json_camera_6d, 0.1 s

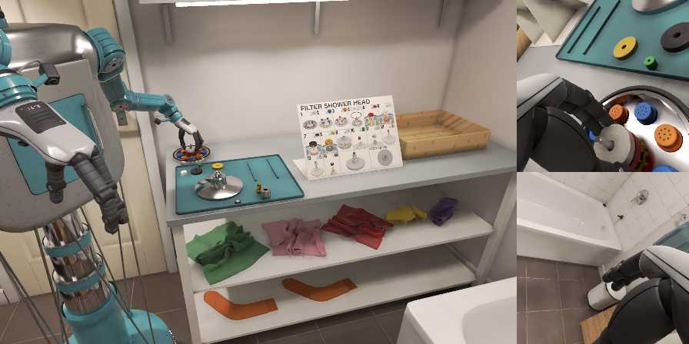R -222 43 435, 3 88 47, 88 20 -43, 96, tips 15 -12 123, 21 106 124, 4 106 125. L -307 -111 1548, 3 88 47, -97 -9 21, 41, tips 15 -17 125, 24 -73 125, 7 -74 125. Base. Camera 1465, -3 -88 -47
{"right": {"position": [-0.222, 0.043, 0.435], "rotation": [0.475, -0.426, 0.770, 0.879, 0.203, -0.431], "gripper": 0.096, "thumb": [0.015, -0.012, 0.123], "index": [0.021, 0.106, 0.124], "middle": [0.004, 0.106, 0.125]}, "left": {"position": [-0.307, -0.111, 1.548], "rotation": [-0.228, 0.461, -0.858, -0.973, -0.085, 0.213], "gripper": 0.041, "thumb": [0.015, -0.017, 0.125], "index": [0.024, -0.073, 0.125], "middle": [0.007, -0.074, 0.125]}, "base": [0.000, 0.000, 0.000]}

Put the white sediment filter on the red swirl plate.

{"right": {"position": [-0.222, 0.043, 0.434], "rotation": [0.475, -0.426, 0.770, 0.879, 0.203, -0.431], "gripper": 0.096, "thumb": [0.015, -0.012, 0.123], "index": [0.021, 0.106, 0.124], "middle": [0.004, 0.106, 0.125]}, "left": {"position": [-0.306, -0.107, 1.550], "rotation": [-0.229, 0.462, -0.857, -0.973, -0.086, 0.213], "gripper": 0.026, "thumb": [0.016, -0.034, 0.122], "index": [0.023, -0.066, 0.124], "middle": [0.006, -0.065, 0.123]}, "base": [0.000, 0.000, 0.000]}
